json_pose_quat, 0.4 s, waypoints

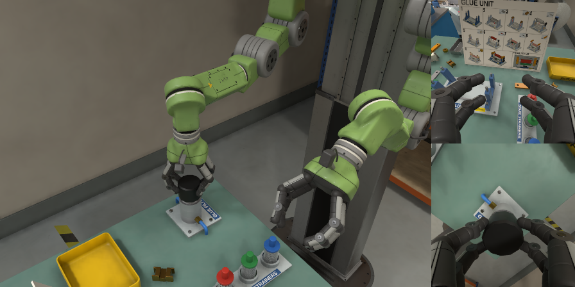R 503 -103 978, 0 0 -100, 62 -79 0, 39, tips 20 -28 146, 18 28 146, -18 27 146, -18 -28 146. L 532 223 1117, 82 1 -58, 1 -100 0, 54, tips 18 35 147, 18 -35 146, -18 -35 146, -18 35 146. Base. Camera 957 464 1679, -54 -57 -62, -72 69 0
{"right": {"position": [0.503, -0.103, 0.978], "rotation": [0.000, 0.945, 0.327, 0.001], "gripper": 0.039, "thumb": [0.020, -0.028, 0.146], "index": [0.018, 0.028, 0.146], "middle": [-0.018, 0.027, 0.146], "ring": [-0.018, -0.028, 0.146]}, "left": {"position": [0.532, 0.223, 1.117], "rotation": [0.003, -0.888, -0.003, -0.461], "gripper": 0.054, "thumb": [0.018, 0.035, 0.147], "index": [0.018, -0.035, 0.146], "middle": [-0.018, -0.035, 0.146], "ring": [-0.018, 0.035, 0.146]}, "base": [0.000, 0.000, 0.000]}

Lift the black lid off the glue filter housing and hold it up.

{"right": {"position": [0.504, -0.103, 0.987], "rotation": [0.000, 0.946, 0.325, 0.001], "gripper": 0.024, "thumb": [0.018, -0.004, 0.137], "index": [0.020, -0.008, 0.130], "middle": [-0.016, -0.009, 0.130], "ring": [-0.016, 0.008, 0.130]}, "left": {"position": [0.533, 0.223, 1.117]}}
